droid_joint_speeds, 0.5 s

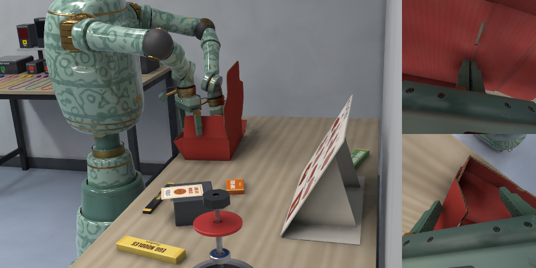R joints 93 23 -119 115 92 -74 77, 360 -77 110, 5 3 -100, -65 76 -1, 109. L joints 82 26 -123 97 75 -63 105, 435 136 16, 18 0 -98, -1 100 0, 2. Torso joints 376. Base. Camera 830 -1851 686, -23 92 -31, 97 22 -7

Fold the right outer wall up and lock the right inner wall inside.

[-0.05, 0.04, -0.25, 0.43, -0.72, -0.28, -0.36, 0.01, 0.00, 0.00, 0.00, 0.00, 0.00, 0.00, 0.00, 1.00, 0.000, 0.000, 0.000, 0.000]
